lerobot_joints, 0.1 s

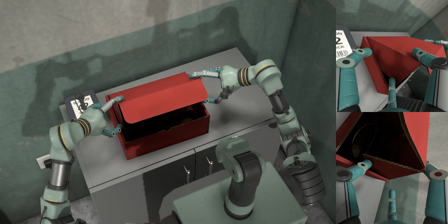R joints 41 30 -4 118 103 -106 66, 551 -167 192, 57 68 -46, 71 -14 69, 101, tips 0 -59 147, 50 30 147, -50 29 147. L joints 46 39 -17 113 -128 89 -57, 563 156 196, 52 -72 -45, -5 -56 83, 100, tips 0 58 146, 50 -29 147, -50 -29 146. Torso joints 265. Base. Camera -324 308 1302, 57 -23 -79, -40 -92 -2
{"right_j1.pos": 41.2, "right_j2.pos": 30.2, "right_j3.pos": -4.4, "right_j4.pos": 118.5, "right_j5.pos": 103.3, "right_j6.pos": -105.7, "right_j7.pos": 65.5, "right_grip.pos": 71, "right_thumb_x.pos": 0.0, "right_thumb_y.pos": -59.0, "right_thumb_z.pos": 146.5, "right_index_x.pos": 50.5, "right_index_y.pos": 30.1, "right_index_z.pos": 146.7, "right_middle_x.pos": -50.3, "right_middle_y.pos": 29.2, "right_middle_z.pos": 147.0, "left_j1.pos": 46.2, "left_j2.pos": 38.6, "left_j3.pos": -16.6, "left_j4.pos": 113.2, "left_j5.pos": -128.5, "left_j6.pos": 89.3, "left_j7.pos": -56.9, "left_grip.pos": 71, "left_thumb_x.pos": 0.0, "left_thumb_y.pos": 58.4, "left_thumb_z.pos": 146.5, "left_index_x.pos": 50.1, "left_index_y.pos": -29.3, "left_index_z.pos": 147.0, "left_middle_x.pos": -50.4, "left_middle_y.pos": -28.6, "left_middle_z.pos": 146.5, "t1.pos": 264.6, "forward.pos": 0.0, "left.pos": 0.0, "turn_left.pos": 0.0}

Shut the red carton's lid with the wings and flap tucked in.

{"right_j1.pos": 42.5, "right_j2.pos": 32.5, "right_j3.pos": -6.4, "right_j4.pos": 116.1, "right_j5.pos": 108.5, "right_j6.pos": -106.9, "right_j7.pos": 64.5, "right_grip.pos": 71, "right_thumb_x.pos": 0.0, "right_thumb_y.pos": -58.0, "right_thumb_z.pos": 146.5, "right_index_x.pos": 50.0, "right_index_y.pos": 29.5, "right_index_z.pos": 146.7, "right_middle_x.pos": -50.6, "right_middle_y.pos": 29.4, "right_middle_z.pos": 147.0, "left_j1.pos": 48.6, "left_j2.pos": 43.2, "left_j3.pos": -15.7, "left_j4.pos": 115.1, "left_j5.pos": -122.9, "left_j6.pos": 92.8, "left_j7.pos": -60.7, "left_grip.pos": 71, "left_thumb_x.pos": 0.0, "left_thumb_y.pos": 58.1, "left_thumb_z.pos": 146.4, "left_index_x.pos": 50.3, "left_index_y.pos": -29.5, "left_index_z.pos": 147.0, "left_middle_x.pos": -52.5, "left_middle_y.pos": -27.4, "left_middle_z.pos": 147.5, "t1.pos": 264.5, "forward.pos": 0.0, "left.pos": 0.0, "turn_left.pos": 0.0}
